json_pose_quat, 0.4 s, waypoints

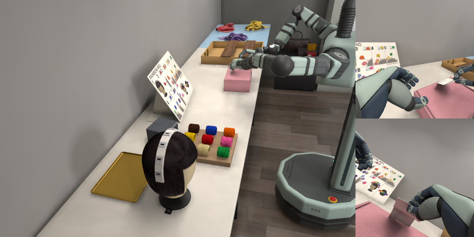R 582 -96 159, 57 48 -67, 74 5 67, 0, tips 13 36 103, 18 45 104, 4 46 105, -10 47 101. L 551 66 186, 17 -78 -60, -99 -11 -13, 37, tips 12 -15 104, 17 -64 105, 3 -64 105, -11 -65 102. Base. Camera 120 1557 769, 43 -74 -51, -88 -46 -8
{"right": {"position": [0.582, -0.096, 0.159], "rotation": [0.085, 0.560, 0.721, 0.400], "gripper": 0.000, "thumb": [0.013, 0.036, 0.103], "index": [0.018, 0.045, 0.104], "middle": [0.004, 0.046, 0.105], "ring": [-0.010, 0.047, 0.101]}, "left": {"position": [0.551, 0.066, 0.186], "rotation": [0.253, 0.648, -0.617, 0.369], "gripper": 0.037, "thumb": [0.012, -0.015, 0.104], "index": [0.017, -0.064, 0.105], "middle": [0.003, -0.064, 0.105], "ring": [-0.011, -0.065, 0.102]}, "base": [0.000, 0.000, 0.000]}

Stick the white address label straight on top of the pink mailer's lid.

{"right": {"position": [0.563, -0.101, 0.123], "rotation": [0.084, 0.559, 0.721, 0.400], "thumb": [0.014, 0.046, 0.099], "index": [0.017, 0.039, 0.102], "middle": [0.004, 0.043, 0.103], "ring": [-0.010, 0.047, 0.102]}, "left": {"position": [0.554, 0.039, 0.182], "rotation": [0.243, 0.649, -0.618, 0.372]}}
